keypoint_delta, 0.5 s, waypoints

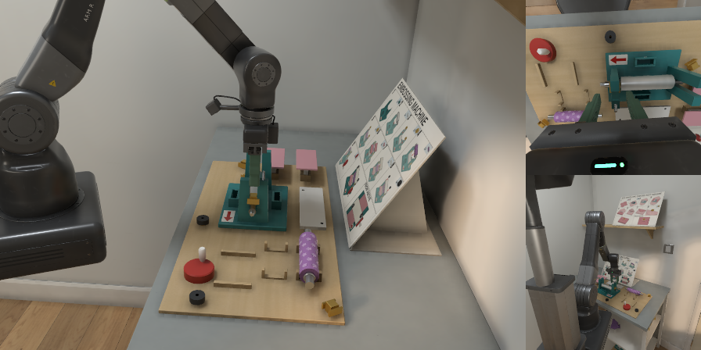R -2 464 957, 0 100 0, 2 0 100, 46. Base. Camera 600, 1 44 90, 100 -3 0

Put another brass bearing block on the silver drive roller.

R539467424513501501488501499 B500500500
